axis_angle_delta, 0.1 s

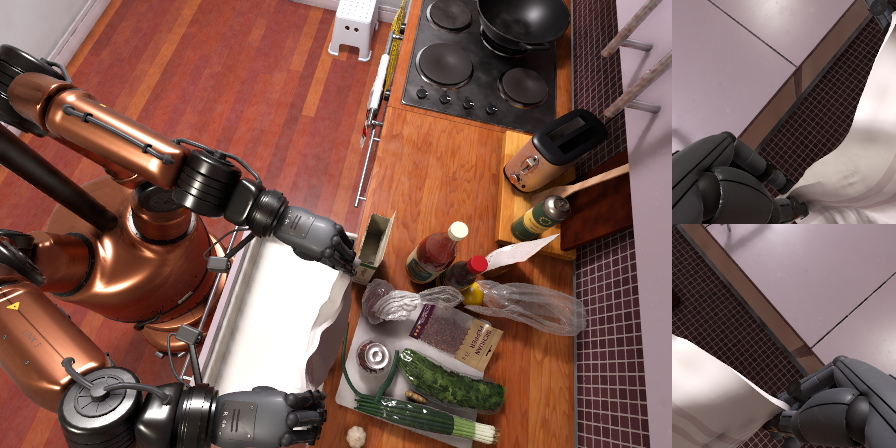R 582 246 1350, 38 57 -73, 41 60 69, 0, tips 13 41 104, 23 41 105, 4 39 106, -11 38 102. L 458 367 1334, 56 39 -73, -60 -42 -68, 0, tips 11 -33 105, 14 -46 106, 5 -38 53, -9 -36 47. Camera 549 261 1833, -29 24 -93, 52 85 6

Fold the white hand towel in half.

right position: -0.1 -0.1 -0.1; rotation: -0.94 0.35 0.00 0.3; thumb: 0.1 1.8 -0.8; index: -0.6 -1.0 -0.5; middle: 0.0 -0.5 -0.3; ring: 0.0 0.0 0.0
left position: -0.1 -0.1 -0.1; rotation: -0.44 0.90 0.01 0.3; thumb: 0.4 -1.9 -0.8; index: 0.4 2.1 -0.9; middle: 0.0 0.0 0.0; ring: 0.0 0.0 0.0
